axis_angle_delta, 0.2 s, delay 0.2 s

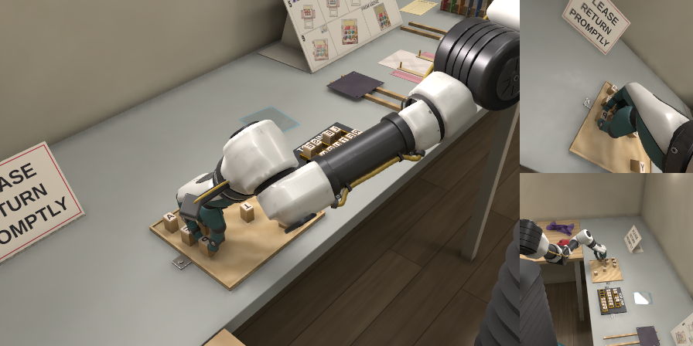R 593 -296 40, 0 0 -100, 42 -91 0, 6, tips 15 31 124, 15 62 125, 6 44 73, -10 40 65, -21 39 59. Base. Camera 737 274 604, -31 -74 -60, -91 41 -3

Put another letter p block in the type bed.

position: -1.6 -1.7 3.4; rotation: 0.11 0.99 0.05 0.1; gripper: 0.0; thumb: 0.1 1.2 -0.3; index: 0.2 -1.1 -0.3; middle: 0.0 0.0 -0.4; ring: 0.0 0.0 -0.4; little: 0.1 0.1 -0.4
base: 0.0 0.0 0.0
